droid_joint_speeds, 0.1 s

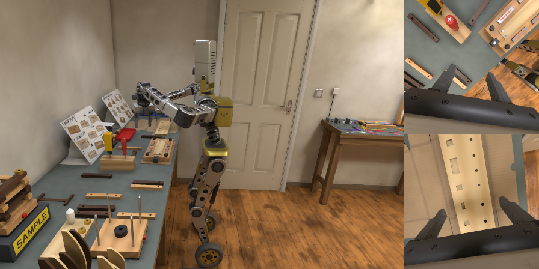R joints 59 88 -75 106 -111 81 114, 345 -509 80, -1 -29 -96, -100 4 0, 110. L joints 105 63 -82 107 106 -100 -15, 412 267 299, 7 -13 -99, -89 -46 0, 64. Torso joints 464. Base. Camera 227 1566 742, -10 -93 -35, -99 9 5

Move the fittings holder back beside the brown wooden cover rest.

[0.00, 0.00, 0.00, 0.00, 0.00, 0.00, 0.00, 0.00, 0.00, 0.00, 0.00, 0.00, 0.00, 0.00, 0.00, 0.42, 0.000, 0.000, 0.000, 0.00]
